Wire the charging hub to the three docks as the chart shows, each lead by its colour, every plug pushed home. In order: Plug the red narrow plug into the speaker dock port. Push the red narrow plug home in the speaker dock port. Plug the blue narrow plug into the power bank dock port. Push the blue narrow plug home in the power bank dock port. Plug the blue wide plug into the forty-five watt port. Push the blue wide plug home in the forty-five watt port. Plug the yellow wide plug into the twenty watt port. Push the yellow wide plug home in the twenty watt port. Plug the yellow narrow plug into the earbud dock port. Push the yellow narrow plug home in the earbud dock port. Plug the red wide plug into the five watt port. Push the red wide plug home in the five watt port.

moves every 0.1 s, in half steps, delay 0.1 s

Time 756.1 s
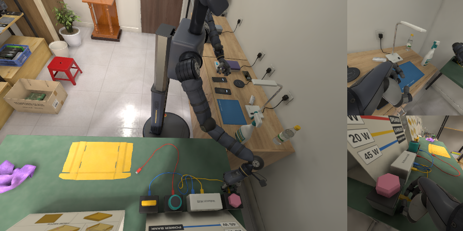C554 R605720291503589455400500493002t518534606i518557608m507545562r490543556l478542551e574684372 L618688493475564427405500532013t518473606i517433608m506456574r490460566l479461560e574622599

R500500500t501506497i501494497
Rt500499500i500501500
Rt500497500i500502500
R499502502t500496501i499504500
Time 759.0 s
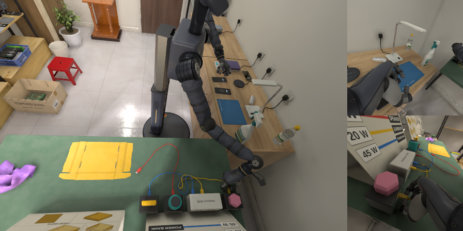C554 R605721292503589455400500493000t517536606i519557608m507544565r490541557l478541552e574684373 L618688493475564427405500532013t518473606i517433608m506456574r490460566l479461560e574622599

R498496490t503519488i504480487m500501499r499501499l500501499
R500498489
R505500489
R501500487
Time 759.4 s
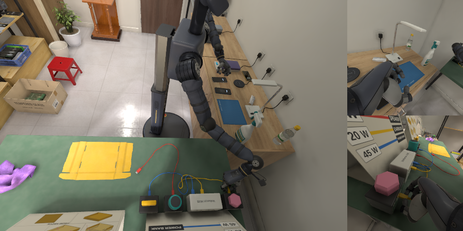C554 R605721292503589455400500493000t516536605i518557608m507544563r490542556l478542551e574684373 L618688493475564427405500532013t518473606i517433608m506456574r490460566l479461560e574622599

R496498488
R499498487500500500500
R502498486
hold
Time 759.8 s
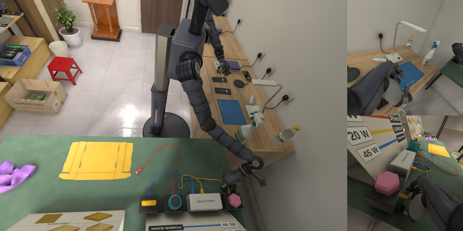C554 R605721292503589455400499493000t516536605i518558608m507544563r490542556l478542551e574684373 L618688493475564427405500532013t518473606i517433608m506456574r490460566l479461560e574622599

hold
hold
R500498494t504519489r500501500
R500500500t503513493i503486491m500500502r500500501l500499501
Rt502502498i501498497m500500506r500499503l501498506
